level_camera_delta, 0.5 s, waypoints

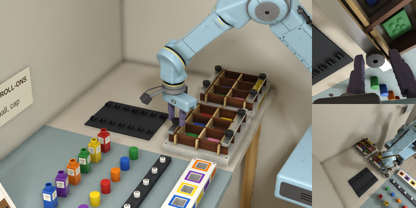R 56 775 1338, 0 100 0, 66 0 -75, 34. Camera 855, 0 48 88, 100 -1 0

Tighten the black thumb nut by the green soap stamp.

R496499483500367500500
